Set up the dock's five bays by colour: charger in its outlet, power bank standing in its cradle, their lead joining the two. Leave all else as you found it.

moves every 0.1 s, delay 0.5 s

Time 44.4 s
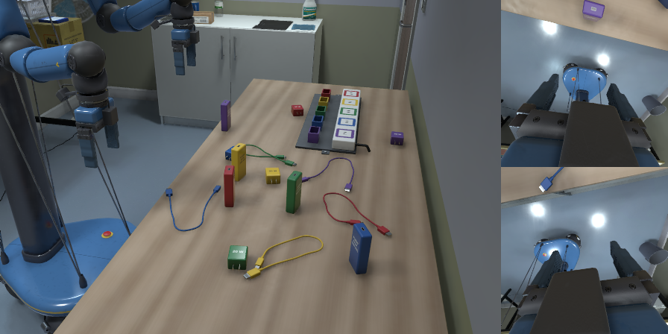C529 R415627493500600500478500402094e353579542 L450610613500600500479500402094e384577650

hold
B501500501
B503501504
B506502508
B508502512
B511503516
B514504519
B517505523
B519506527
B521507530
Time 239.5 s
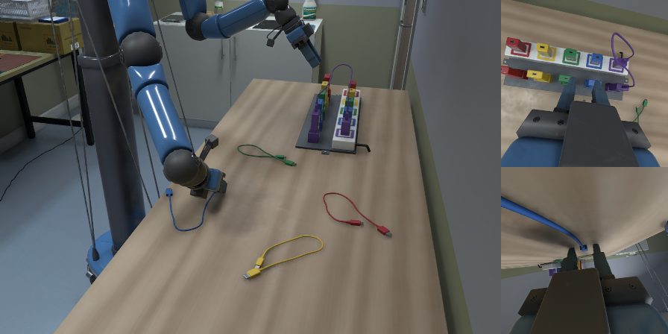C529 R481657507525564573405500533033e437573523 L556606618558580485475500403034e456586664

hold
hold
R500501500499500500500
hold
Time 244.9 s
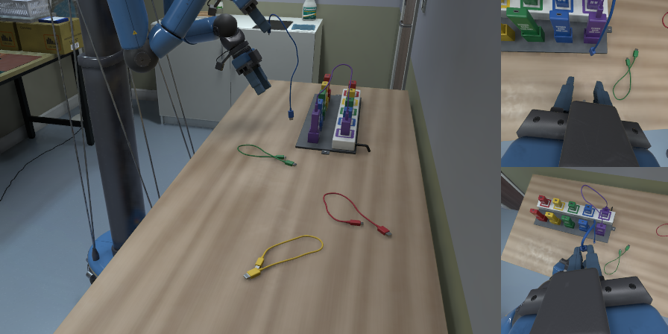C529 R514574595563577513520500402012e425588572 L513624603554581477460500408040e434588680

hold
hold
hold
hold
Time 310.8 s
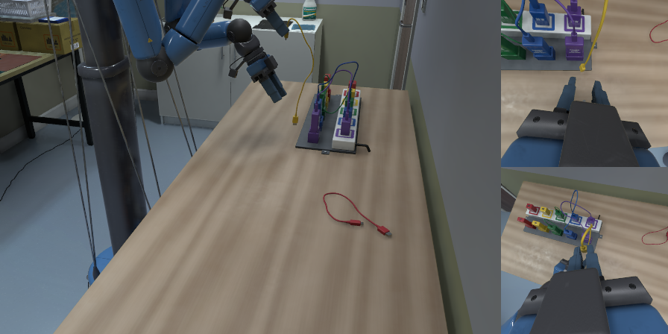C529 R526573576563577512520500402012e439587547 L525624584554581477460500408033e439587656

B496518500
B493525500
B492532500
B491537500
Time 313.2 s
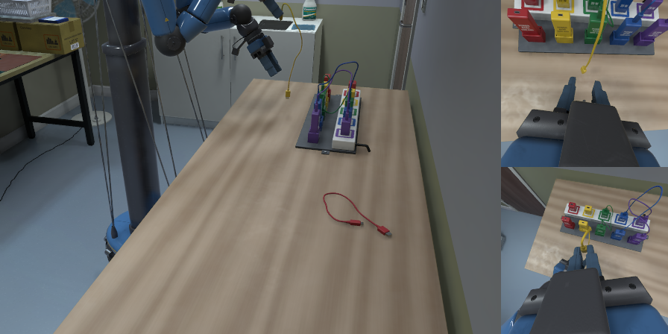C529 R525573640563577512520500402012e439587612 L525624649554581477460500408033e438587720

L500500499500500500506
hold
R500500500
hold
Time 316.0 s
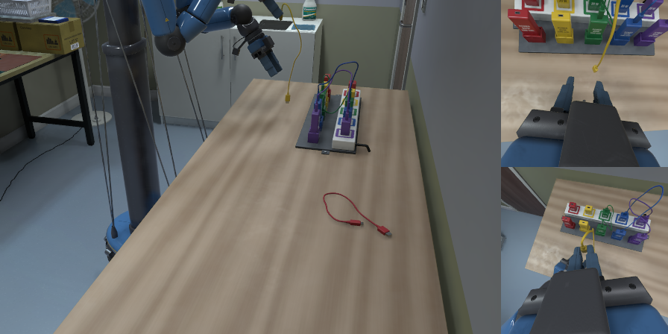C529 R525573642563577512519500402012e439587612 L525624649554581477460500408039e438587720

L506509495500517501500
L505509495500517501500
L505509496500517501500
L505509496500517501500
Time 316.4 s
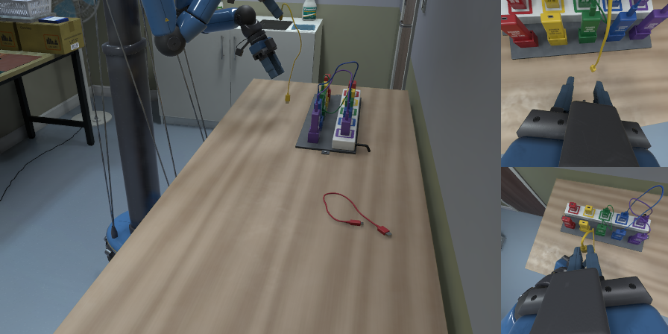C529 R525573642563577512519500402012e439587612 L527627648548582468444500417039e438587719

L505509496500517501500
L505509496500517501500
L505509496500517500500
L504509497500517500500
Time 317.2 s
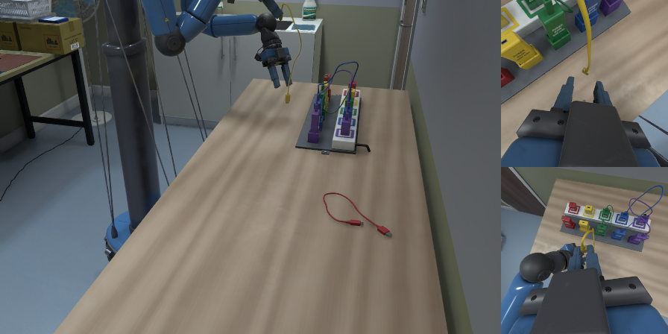C529 R525573642563577512519500402012e439587612 L532635644523583449410498456039e447588711

L502507487500506501500
L502505487
L501504490
L500502495
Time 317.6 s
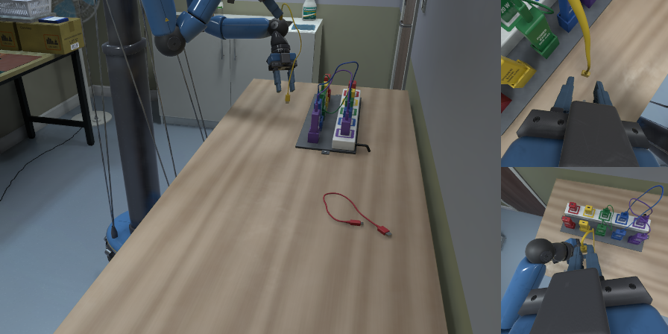C529 R525573642563577512519500402012e439587612 L534639642509583445402497480039e455588707

L500500499
hold
hold
hold
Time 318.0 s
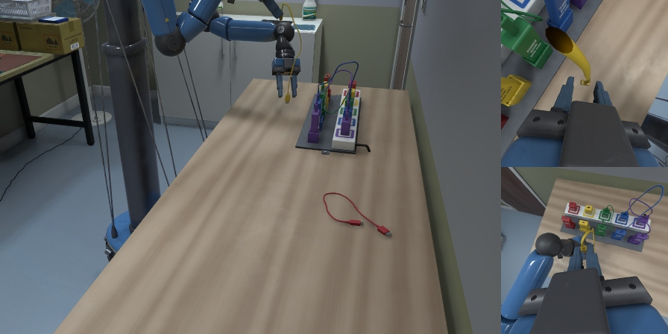C529 R525573642563577512519500402012e439587612 L535642637505583444401496485039e460587705

L500500500500500500460
L499500500
hold
hold
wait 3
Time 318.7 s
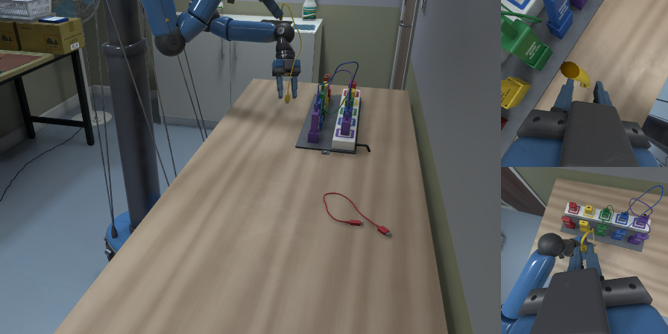C529 R525573642563577512519500402012e439587612 L535642637506583444401497485039e460587705

hold
R500500495 L501497502500498500500
R499500488500501499500 L503493504500496499500
R498502478500502499500 L505488508500492499500
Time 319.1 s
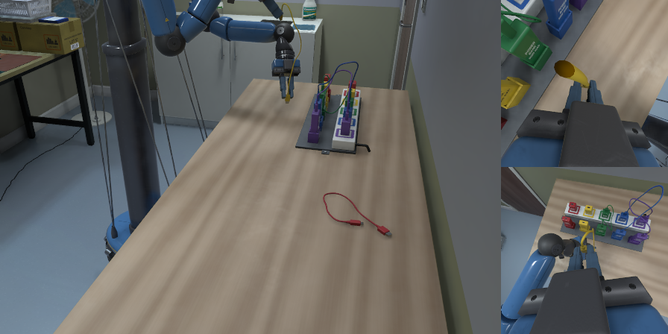C529 R525573642563577512519500402012e439587612 L534642637506583444401497485016e460587705

R498503469500502499500 L508483511500488500500
R497504461500503499500 L510479514500486499500
R498505456500504499500 L512476516500484499500
R501507458500504499500 L514476516500483499500
R505511464500504498500 L516477515500483499500
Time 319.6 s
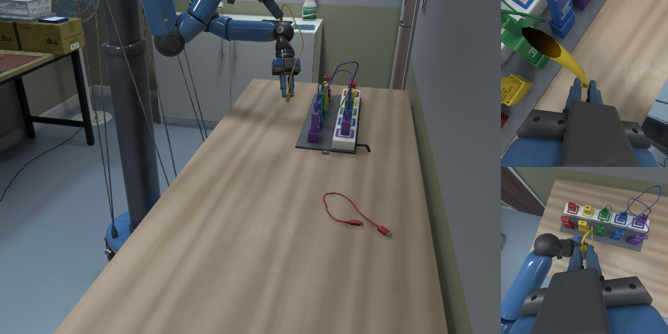C529 R525573638564576512519500402012e437587610 L536640638509583445402497481016e458588706

R514517475500505498500 L521481512500483499500
R521522487500505499500 L527485508500483500500
R529527500500504499500 L534490503499483500500
R534530510500504498500 L540494500499483499500
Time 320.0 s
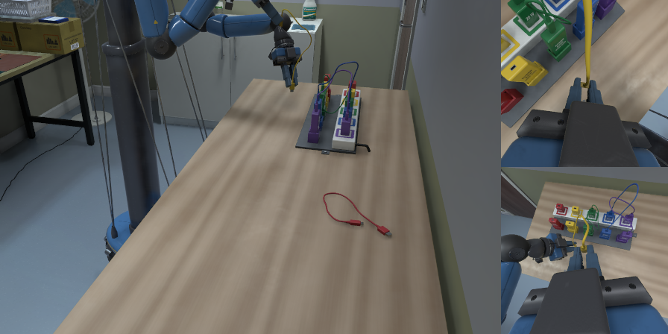C529 R524575620565575509514500401012e430588606 L540630645522582448409498459016e454588708

R535531515500504498500 L543498498500483499500
R534530517500504498500 L544501497500483499500
R534530518500503498500 L543503497500483499500
R533530519500503498500 L541506496500483499500
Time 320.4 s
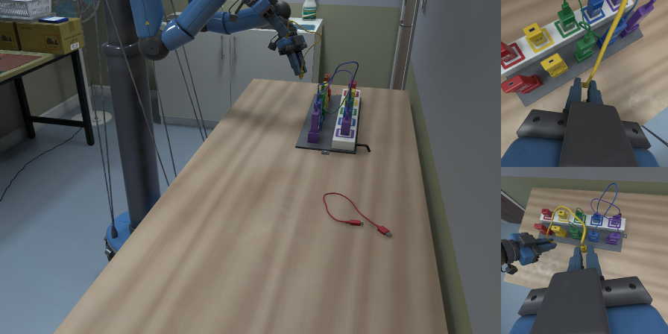C529 R531583611567574505507500400012e429588606 L550623649535582455423498436016e458588706

R530526517501503499500 L539509496500483499500
R526522515501502499500 L536511496500483498500
R519516511500501499500 L530512497501485499500
R511509507500501499500 L522512498501488499500
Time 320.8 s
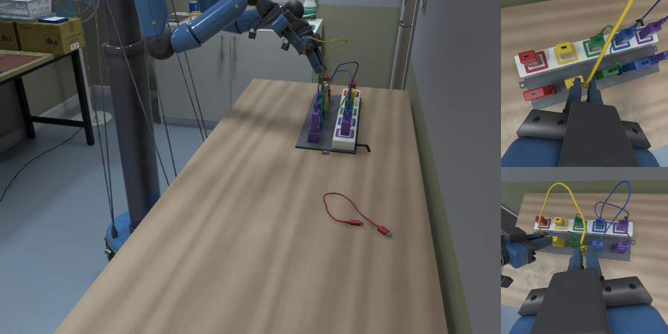C529 R547597618569572501501500400012e435587607 L570623649546582465442499419016e471585700

R504503503 L513509498500491499500
L506506499500494499500
L502502500
hold
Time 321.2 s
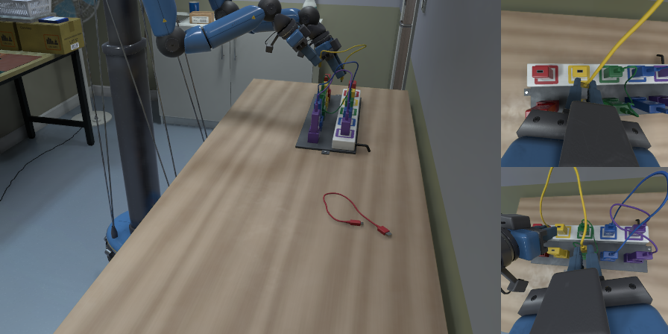C529 R558608624570571499498501400012e441586609 L585626647554581477462499407016e481581695

hold
hold
hold
L500501500500499501500
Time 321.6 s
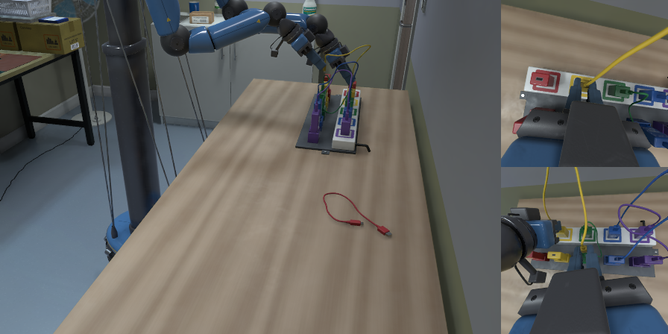C529 R562610625571571498497501400012e444586610 L592630646558580486476500403016e487577691

L500501500500498501500
L500501500500498500500
L499502500500498500500
L499504500
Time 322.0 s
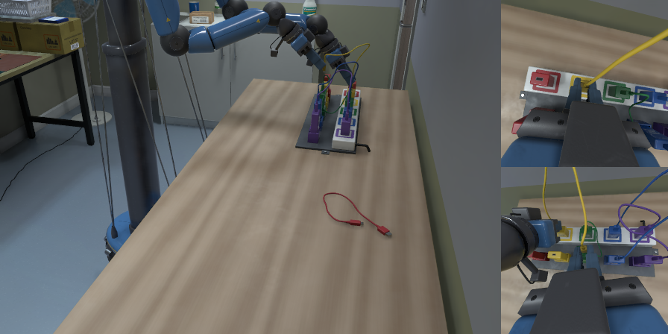C529 R561610625571571498497501400012e443586610 L592631646558580486476500403016e487577691

L500504500
L500505500
L500506500
L500506500
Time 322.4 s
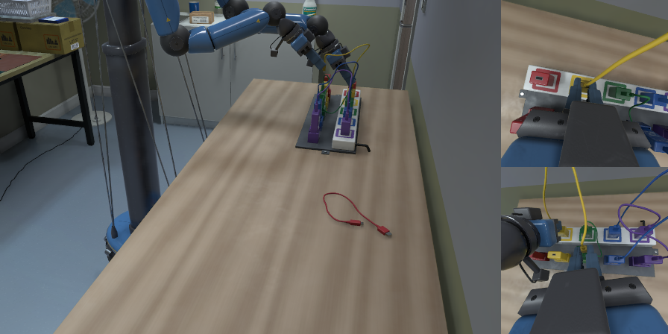C529 R561610625571571498497501400012e443586610 L592631647558581488479500402016e487577690

L500507501
hold
hold
hold
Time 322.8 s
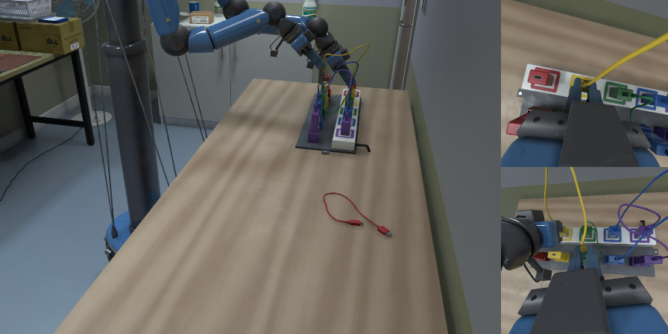C529 R561610625571571498497501400012e444586610 L593633646558580488480500402016e488577690

hold
L500508501
L500510501
L500512501500500502500
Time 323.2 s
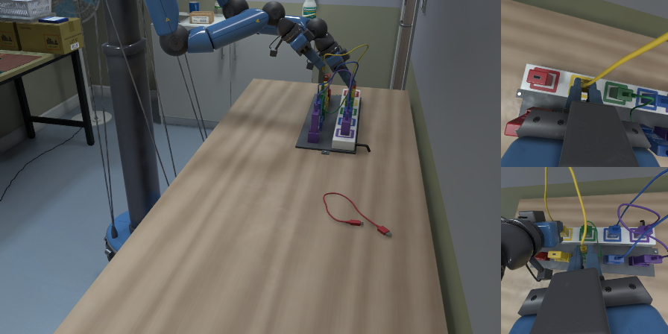C529 R561610625571571498497501400012e443586610 L592633646559580488479500402016e488577690

R502501500 L500515501
L501517501501500503500
L501516501
hold
hold
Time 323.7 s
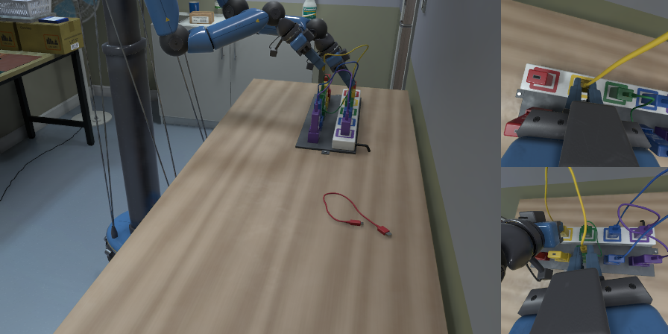C529 R561610625571571498497501400012e443586610 L592633646559580487480500402016e488577690

hold
L501512501
L501507501500500502500
L500502501500500501500
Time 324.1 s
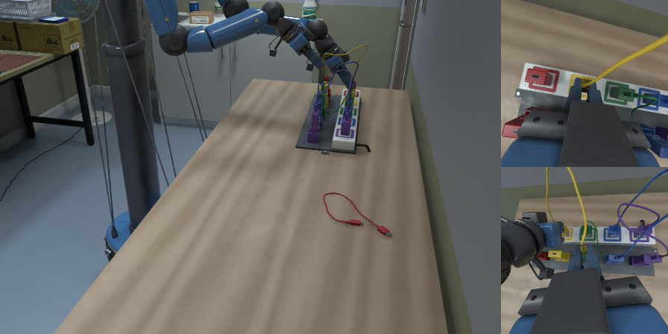C529 R560610626571570498497501400012e443586610 L592635646558580488480500402016e489576689

L500498501500500500500
L500497501
hold
hold
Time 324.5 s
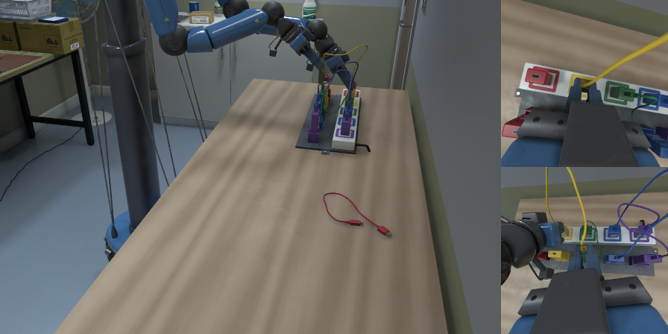C529 R561610626571571498497501400012e443586610 L592635646558581488479500402016e488576690

hold
L500498500500500499518
L500499500
hold
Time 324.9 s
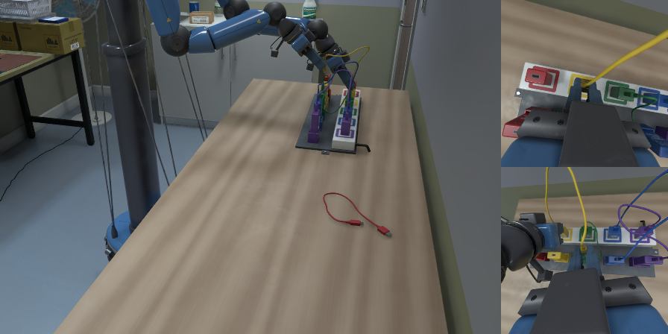C529 R562610625571571498497501400012e444586610 L592635646557581488479500402016e488577690

hold
hold
hold
hold
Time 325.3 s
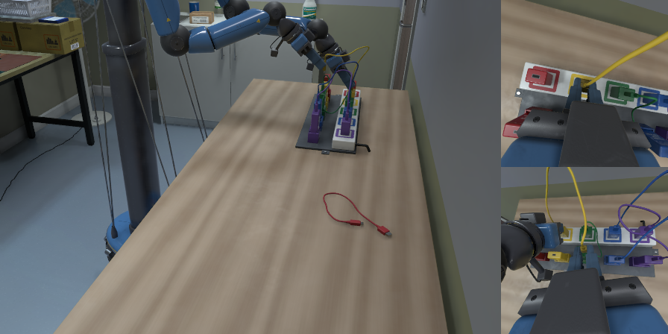C529 R562610625571571498497501400012e444586610 L592635646557581487479499402016e488577690

hold
hold
L497497501
L494493501
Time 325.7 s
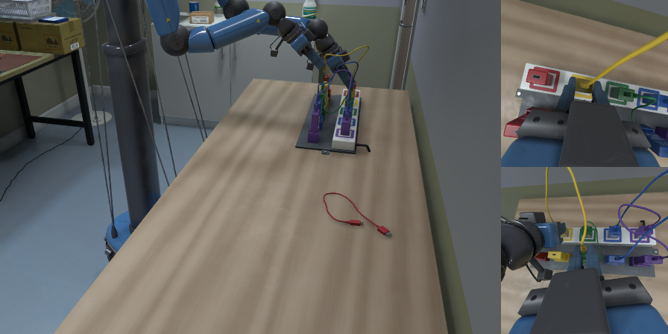C529 R561610625571571498497501400012e444586610 L592634647558581488479500402034e488577690

L490486502
L487480503
L484476504
R499499501 L485473505499499500500
R499498505 L493474509497499499500
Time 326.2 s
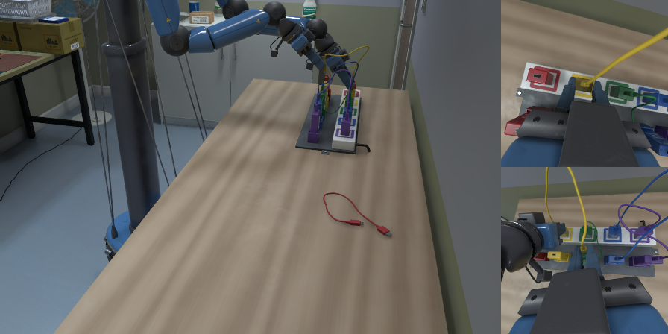C529 R561610625571571498497501400012e444586610 L591633647558581488479500402034e486577691

R499498510500501500500 L502476515496499499500
R500499518500503500500 L506478523497499499500
R501501526500504500500 L506481531498499500500
R503505532500505500500 L498486537
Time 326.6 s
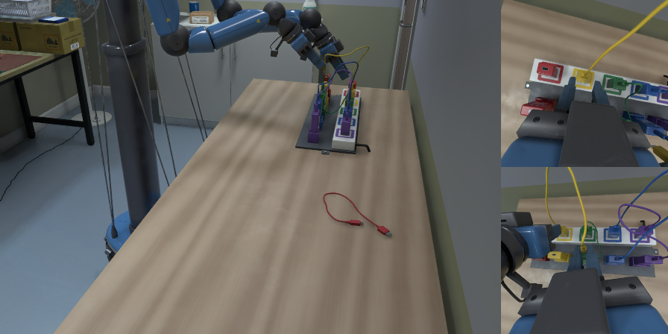C529 R561610626571571498497501400012e444586610 L585623648558580487480499402034e480581693

R505512534501506500500 L489488541500501500500
R508519532501507500500 L480490542502501500500
R510525528500507500500 L477491541503500500500
R510526522500506500500 L478493536504500501500
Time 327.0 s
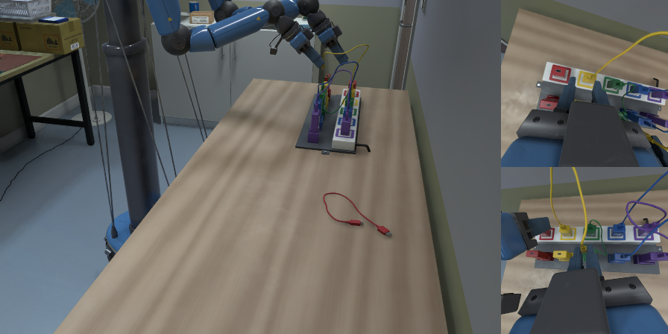C529 R561610633571571496493501400012e445585612 L586613658559579484481495402034e479582697

R509523516500505500500 L482494530
R506517510500504500500 L487496521502500500500
R503511506 L492498513502500500500
R501505502500501500500 L496499506
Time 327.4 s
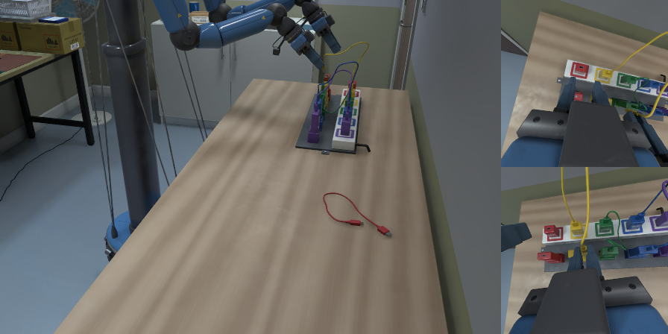C529 R565618647570571489483501402012e452582619 L579608676559579485480496402034e470585704

R500501500 L499499502
hold
hold
hold
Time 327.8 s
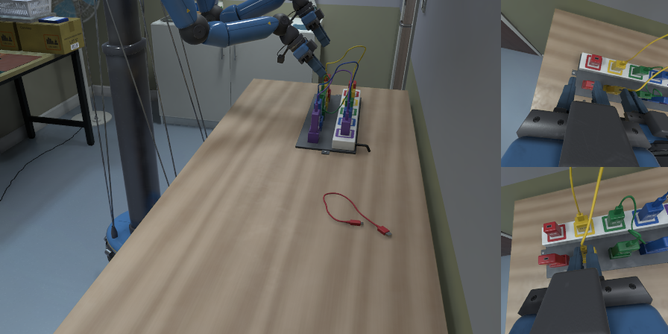C529 R568626652569571484477501403012e456580623 L573606686558580487480499402034e465587707

hold
hold
L500500501
hold
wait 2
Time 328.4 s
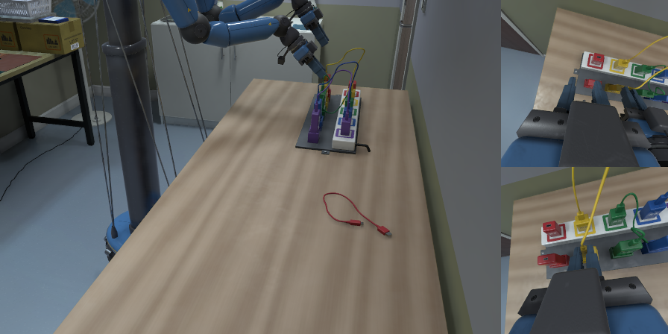C529 R568627652569571484476501403012e457580624 L572606687558580488480500402034e464587707

hold
R500500500500500501500
R500501499
R499502499500499501500
R499504499
R500504500
R500504500
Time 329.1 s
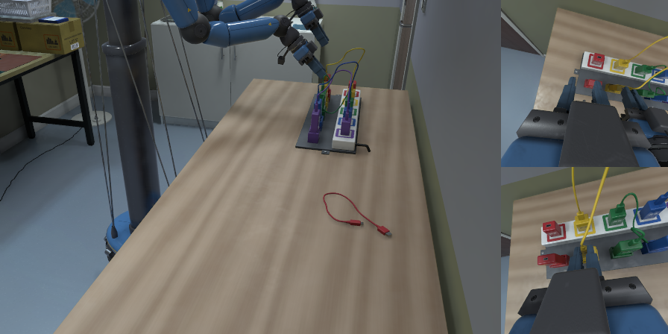C529 R568627652568571484476501403012e457579624 L572606687558580488480500402034e464587707

R499506500
R499507500
R499507500
R500507499
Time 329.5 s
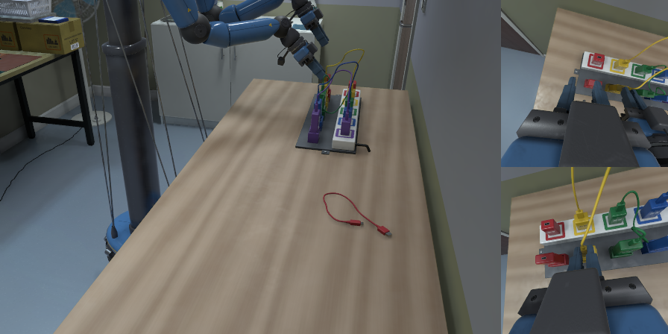C529 R568628652568572484477500403012e457580624 L572606687558580488480500402034e464587707

hold
hold
hold
R499509499
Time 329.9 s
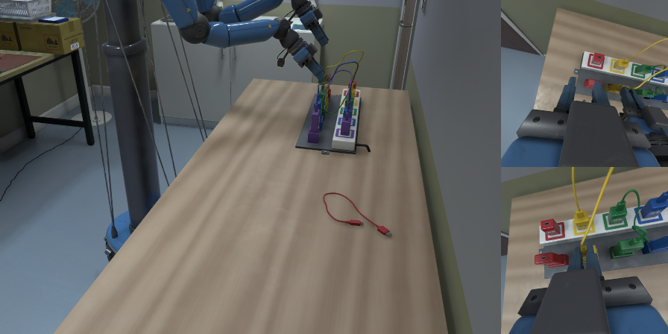C529 R568629652569571484477501403012e457579624 L572606687558580488480500402034e464587707

R500511499501500503500
R500515500501500504500
R501516500500500505500
R500516500
R500517499501500504500 L503501500
hold
